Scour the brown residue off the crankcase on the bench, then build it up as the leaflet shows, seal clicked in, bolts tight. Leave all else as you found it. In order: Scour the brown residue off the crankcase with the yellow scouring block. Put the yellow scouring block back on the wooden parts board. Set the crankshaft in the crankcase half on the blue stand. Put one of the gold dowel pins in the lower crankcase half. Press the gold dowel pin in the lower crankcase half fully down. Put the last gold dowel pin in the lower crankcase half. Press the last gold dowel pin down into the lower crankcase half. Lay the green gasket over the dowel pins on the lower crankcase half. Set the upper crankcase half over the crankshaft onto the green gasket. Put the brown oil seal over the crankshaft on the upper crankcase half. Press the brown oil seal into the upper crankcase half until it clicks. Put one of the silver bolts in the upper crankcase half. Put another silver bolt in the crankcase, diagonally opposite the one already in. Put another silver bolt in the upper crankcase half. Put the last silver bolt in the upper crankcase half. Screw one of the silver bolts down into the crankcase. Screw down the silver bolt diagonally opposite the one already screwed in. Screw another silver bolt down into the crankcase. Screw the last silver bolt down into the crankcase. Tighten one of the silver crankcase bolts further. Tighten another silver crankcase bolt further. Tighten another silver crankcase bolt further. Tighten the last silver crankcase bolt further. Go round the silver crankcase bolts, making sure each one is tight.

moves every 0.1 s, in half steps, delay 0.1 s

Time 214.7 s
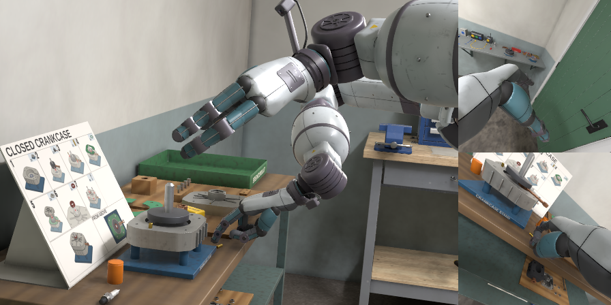C510 R517629673479597514405477521000t545596617i540636649m507550580e569536765 L490535503422561513514497599119t521514652i530370654m506370654e626505454

R499454498500502500500e503470501
R489444497495506496500e504462500
R476440495492512490500e501460497
R459438493489518483500e495456491
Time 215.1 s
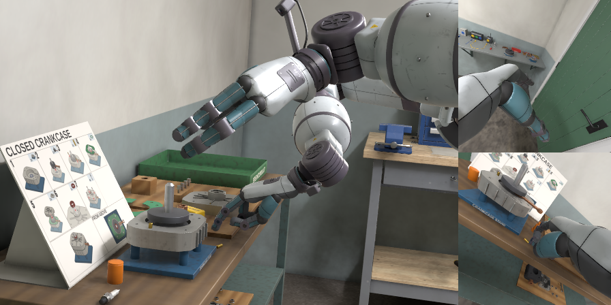C510 R516620673479597513405477523000t545596617i540636649m507550580e570530765 L490535503422561513514497599119t521514652i530370654m506370654e626505454

R447440491485522481500e491456489
R447444491485522481500
R455452493486520483500
R468462495490516487500
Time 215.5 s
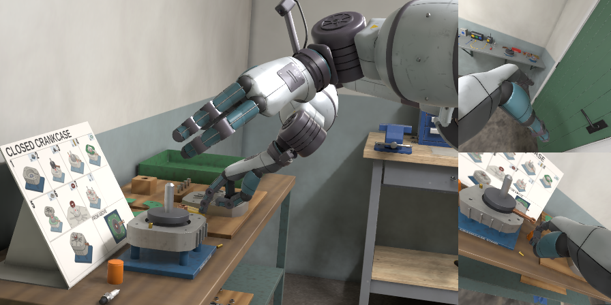C510 R508609671493600506408491537000t545596617i540636649m507550580e568522763 L490535503422561513514497599119t521514652i530370654m506370654e626505454

R477474497492512490500
R487488498
hold
hold
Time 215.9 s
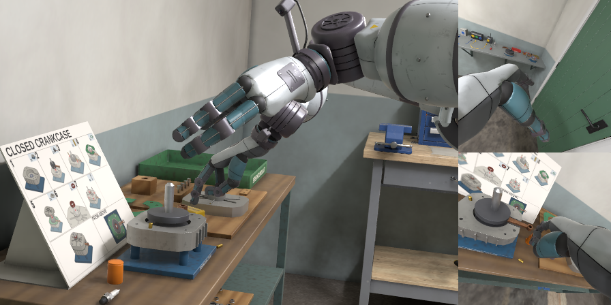C510 R503603670500600500411500545000t545596617i540636649m507550580e567520762 L490535503422561513514497599119t521514652i530370654m506370654e626505454

hold
Rt500498503i499500500
Rt498481519i494499502m501500502
Rt491443538i489497503m501501506
Rt485410534i485494503m501501507
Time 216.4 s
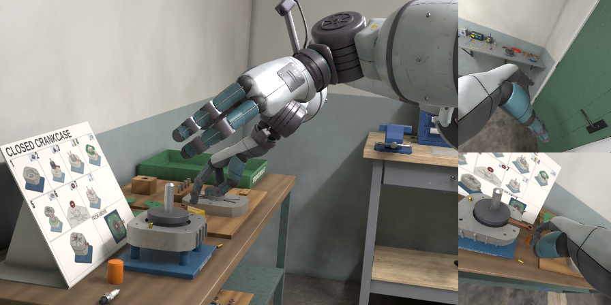C510 R503603670500600500411500545000t545592622i539636650m507550580e567520762 L490535503422561513514497599119t521514652i530370654m506370654e626505454

Rt482413517m501503509
Rt484441500i492496501m500503508
Rt490471494
Rt495489497
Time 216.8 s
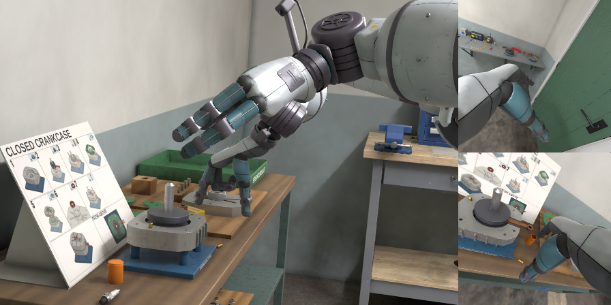C510 R503603670500600500411500545074t526497655i524630653m509553591e567520762 L490535503422561513514497599119t521514652i530370654m506370654e626505454

hold
Rt499506501i499497501
Rt500510501i500494502
Rt500512501i500491502
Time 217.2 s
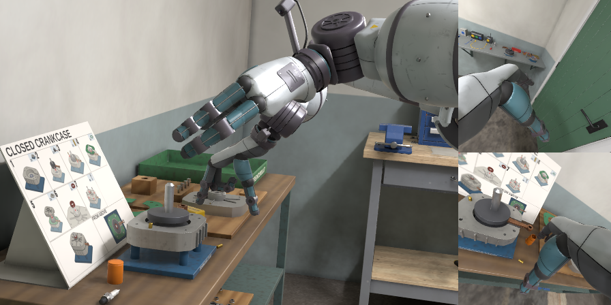C510 R503603670500600500411500545083t521488652i522629653m508554593e567520762 L490535503422561513514497599119t521514652i530370654m506370654e626505454

Rt500511500i500489501
Rt500511500i500489500
Rt500511500i500490499
Rt500510499i500491500
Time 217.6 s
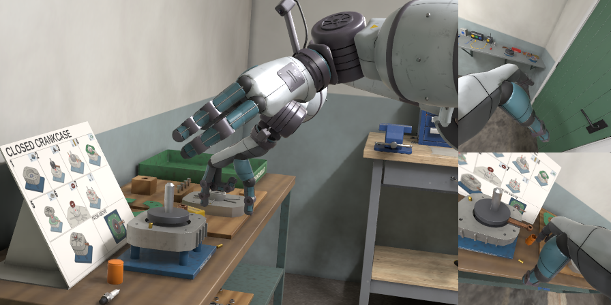C510 R503603670500600500411500545061t521503653i522615655m508554593e567520762 L490535503422561513514497599119t521514652i530370654m506370654e626505454

Rt501510492i500490497
Rt502511485i500490492
Rt502510483i502490486
Ri503491484
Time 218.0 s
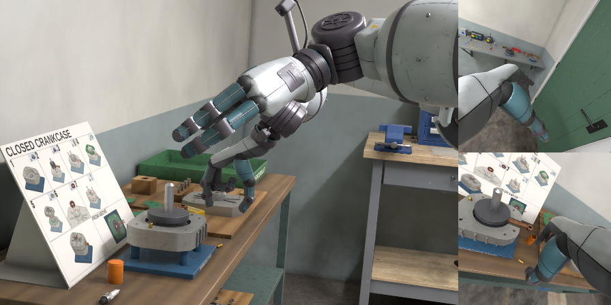C510 R503603670500600500411500545040t523518646i522602651m508554593e567520762 L490535503422561513514497599119t521514652i530370654m506370654e626505454

Rt501506493i503491488
Rt501507497i502491494
Rt500510499i501490499
Ri501489500
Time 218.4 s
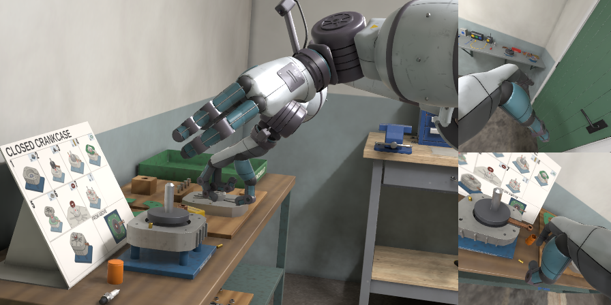C510 R503603670500600500411500545025t524526634i525589635m508554593e567520762 L490535503422561513514497599119t521514652i530370654m506370654e626505454

Rt500505500i501495500
Rt500504500i500496500
Rt500496499
Rt500498499i500496499m500500497
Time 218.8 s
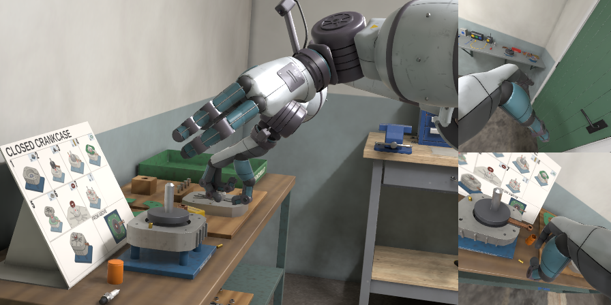C510 R503603670500600500411500545013t524534634i526581635m508554593e567520762 L490535503422561513514497599119t521514652i530370654m506370654e626505454

Rt500499500i500499500m500501500
Rt500503500
Rt500504500m500500502
Rt500501500i500499500
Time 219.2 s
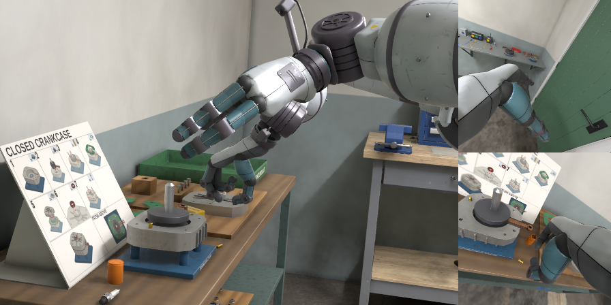C510 R503603670500600500411500545013t524534633i526578635m508555592e567520762 L490535503422561513514497599119t521514652i530370654m506370654e626505454

Rt500502499i500497499m500500498
R500504500t500502500i500501500m501500500
R500512500i500499500m500500499
R500520500i500502500m500500501e495504496
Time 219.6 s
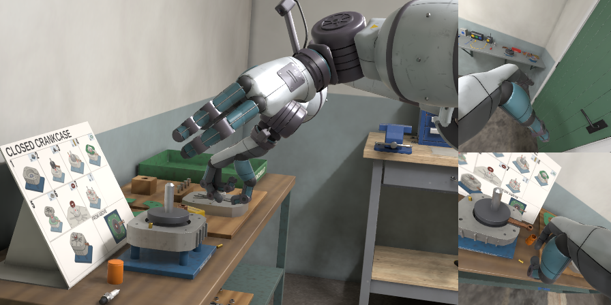C510 R503603670500600500411500545009t524537633i526578635m509554592e567520762 L490535503422561513514497599119t521514652i530370654m506370654e626505454

R498522501
R497520499i500501500
R500522500
R500522500
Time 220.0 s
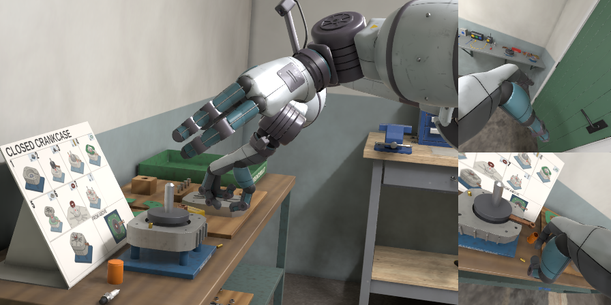C510 R502608670500600500411500545009t524537633i526579635m508554593e566521761 L490535503422561513514497599119t521514652i530370654m506370654e626505454

R498522501
R498522501
R498520501
R498520501
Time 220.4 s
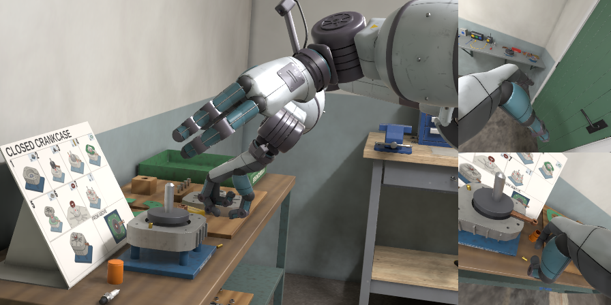C510 R502612670500600500411500545009t524537633i526579635m508554593e566524761 L490535503422561513514497599119t521514652i530370654m506370654e626505454

R500522500e496510497
R500522500e496510497
R499522498e495506498
R497522499
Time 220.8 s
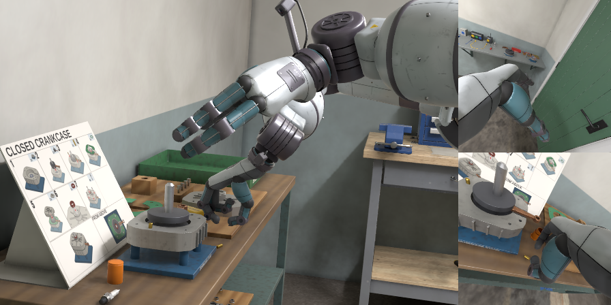C510 R502616670500600500411500545009t524537633i526579635m508554593e565527761 L490535503422561513514497599119t521514652i530370654m506370654e626505454

R498520501
R498512501
R502510499
hold
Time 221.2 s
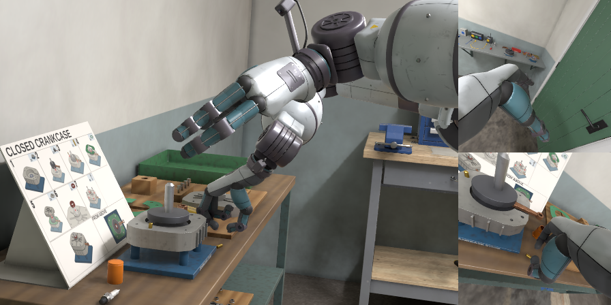C510 R502620670500600500411500545009t524537633i526579635m508554593e564529760 L490535503422561513514497599119t521514652i530370654m506370654e626506454

R500500500
hold
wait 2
R497504499500504500500t500501500i500499500
R496508497500508500500
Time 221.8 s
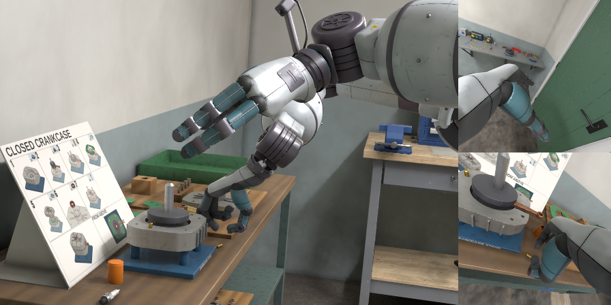C510 R502620670500600500411500546009t524537633i526579635m508554593e564529760 L490535503422561513514497599119t521514652i530370654m506370654e626506454

R495512498500510500500
R496512500500510500500
R496512500500510500500
R496510497500510500500
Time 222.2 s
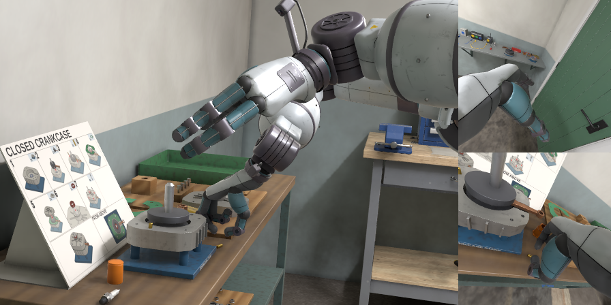C510 R501622670500600500414500552008t524538633i526578635m508554593e562531759 L490535503422561513514497599119t521514652i530370654m506370654e626506454

R495510498500510500500
R496510500500510500500
R497510499500510500500
R497512499e493504492
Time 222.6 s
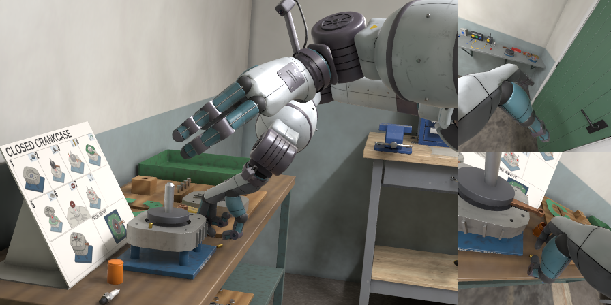C510 R500624670500600500418500557008t524538633i526578635m508554593e560533757 L490535503422561513514497599119t521514652i530370654m506370654e626506454

R497514499500504500500e494500494
R498514501
R502516499
R500512500
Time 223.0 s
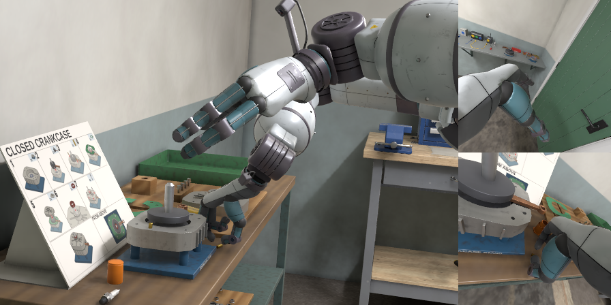C510 R500627670500600500420500560008t524538633i526578635m508554593e559534755 L490535503422561513514497599119t521514652i530370654m506370654e626505454

R500508500
hold
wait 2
R500502500
R500506500
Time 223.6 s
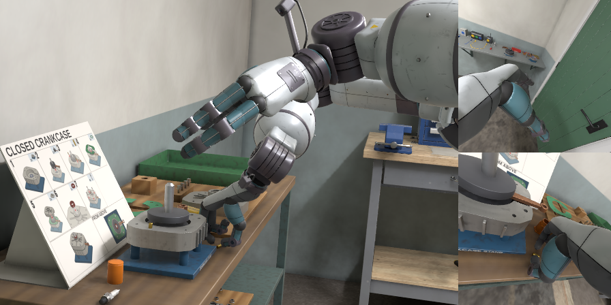C510 R500629670500600500420500560008t524538633i526578635m508554593e559535755 L490535503422561513514497599119t521514652i530370654m506370654e626505454

R500508500
R500506500
R500506500
R500506500
